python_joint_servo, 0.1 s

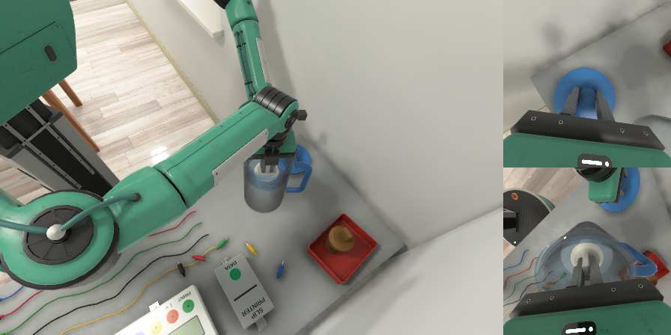R joints 69 -8 -91 65 -110 83 -44, 556 174 960, 0 0 -100, 88 48 0, 10. L joints 51 53 -94 94 21 -51 -91, 591 352 819, 53 13 -84, 25 -97 1, 32. Torso joints 798. Base. Camera 655 -167 1507, -21 50 -84, 91 41 2
right.servo_j([1.204, -0.142, -1.581, 1.128, -1.918, 1.454, -0.775])
right.gripper.move(0.010)
left.servo_j([0.890, 0.916, -1.633, 1.641, 0.371, -0.882, -1.596])
left.gripper.move(0.032)
torso.move(0.798)
base.move(0.000, 0.000, 0.000)

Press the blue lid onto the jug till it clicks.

right.servo_j([1.196, -0.137, -1.584, 1.129, -1.917, 1.440, -0.776])
right.gripper.move(0.000)
left.servo_j([0.894, 0.919, -1.633, 1.644, 0.376, -0.884, -1.600])
left.gripper.move(0.000)
torso.move(0.796)
